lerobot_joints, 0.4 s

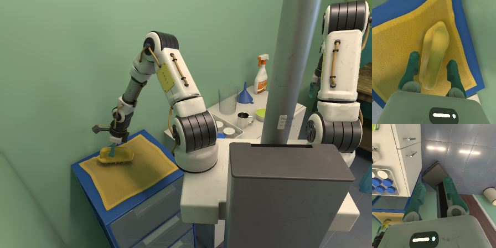R joints 0 23 -20 104 10 54 1, 449 -296 235, 0 0 -100, -42 -91 0, 36. L joints 26 45 -32 115 26 9 24, 265 552 87, -4 40 -91, 100 9 0, 56. Torso joints 779. Camera -457 126 748, 80 12 -59, 10 -99 -6
{"right_j1.pos": 0.0, "right_j2.pos": 23.0, "right_j3.pos": -20.1, "right_j4.pos": 104.4, "right_j5.pos": 9.6, "right_j6.pos": 54.4, "right_j7.pos": 0.6, "right_grip.pos": 50, "left_j1.pos": 25.8, "left_j2.pos": 45.3, "left_j3.pos": -31.5, "left_j4.pos": 115.4, "left_j5.pos": 26.2, "left_j6.pos": 8.5, "left_j7.pos": 23.9, "left_grip.pos": 78, "t1.pos": 778.5}

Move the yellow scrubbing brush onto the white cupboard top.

{"right_j1.pos": 0.0, "right_j2.pos": 22.9, "right_j3.pos": -20.2, "right_j4.pos": 104.5, "right_j5.pos": 9.5, "right_j6.pos": 54.4, "right_j7.pos": 0.5, "right_grip.pos": 50, "left_j1.pos": 28.9, "left_j2.pos": 47.7, "left_j3.pos": -29.0, "left_j4.pos": 113.4, "left_j5.pos": 26.6, "left_j6.pos": 7.0, "left_j7.pos": 23.1, "left_grip.pos": 78, "t1.pos": 778.5}
